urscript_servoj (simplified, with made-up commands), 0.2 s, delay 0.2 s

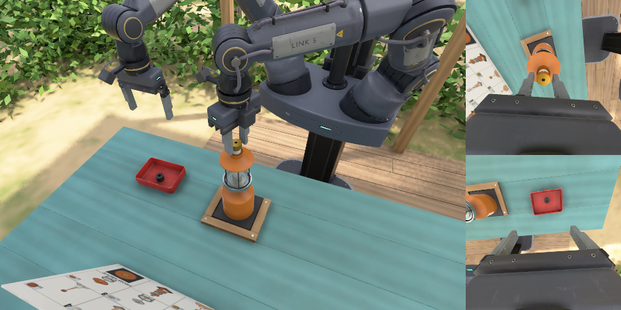R joints -3 34 -14 71 -12 72 -18, 549 -317 276, 0 0 -100, 21 -98 0, 110. L joints -20 54 25 63 -36 82 -53, 531 -44 278, 0 0 -100, -98 18 0, 37. Torso joints 540. Base. Camera 894 230 710, -55 -43 -72, -59 81 -4
right: servoj([-0.0494, 0.6004, -0.2524, 1.2458, -0.2138, 1.2604, -0.3103])
right: rq_move(0)
left: servoj([-0.3407, 0.9443, 0.4309, 1.0957, -0.6339, 1.4226, -0.9247])
left: rq_move(169)
set_torso([0.540])
set_base([0.000, 0.000, 0.0000])

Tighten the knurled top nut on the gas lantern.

left: servoj([-0.4351, 0.9217, 0.2406, 1.0884, -0.4893, 1.3853, -0.0621])
